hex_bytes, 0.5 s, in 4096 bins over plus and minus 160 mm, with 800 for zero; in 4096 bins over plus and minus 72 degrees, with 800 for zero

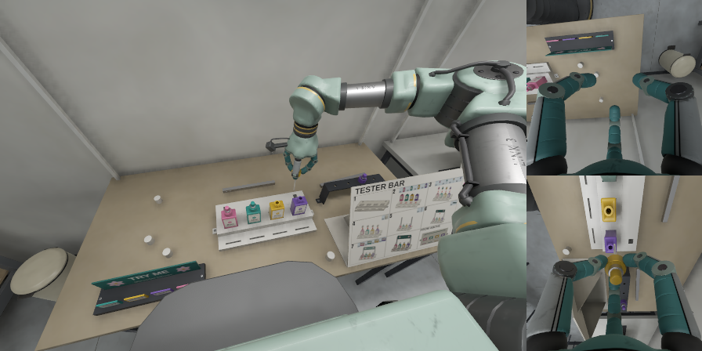R 108 431 409, 1 100 0, 32 0 95, 24, tips 0 -19 146, 19 11 147, -17 10 146. L -513 295 129, 0 100 -1, -80 0 -60, 58, tips 0 37 147, 32 -18 146, -33 -18 147. Base. Head -12 48. Camera 1518, 0 74 67, 100 0 0

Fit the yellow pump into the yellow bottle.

A0768F91D7FA80254CEEF8007CB81E82E81F8217CB82C82A7FE805802800800800972800800800800800800800800800800800800800800
